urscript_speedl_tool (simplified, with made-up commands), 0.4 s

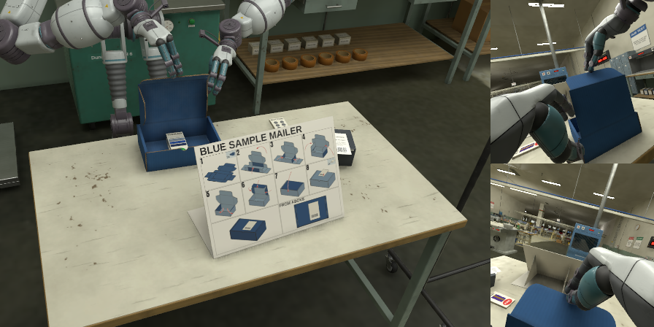R -150 729 1336, 45 85 -27, 29 -43 -85, 0, tips 19 48 153, 30 60 154, 6 61 154. L -51 869 1480, -27 78 -57, -19 54 82, 61, tips 22 -17 153, 30 -98 155, 6 -99 155. Base. Camera 1019, 5 62 78, 100 -8 0

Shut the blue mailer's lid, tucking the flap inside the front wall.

right: speedl(in_tool([0.000, 0.000, 0.000, 0.00, 0.00, 0.00]), a=5)
right: rq_move(255)
right: set_thumb([0.000, 0.000, 0.000])
right: set_index([0.000, 0.000, 0.000])
right: set_middle([0.000, 0.000, 0.000])
left: speedl(in_tool([0.176, 0.009, 0.129, 1.04, -0.90, 1.11]), a=5)
left: rq_move(111)
left: set_thumb([0.000, 0.007, 0.000])
left: set_index([0.000, -0.005, 0.000])
left: set_middle([0.000, -0.006, 0.000])
set_base([0.000, 0.000, 0.000])
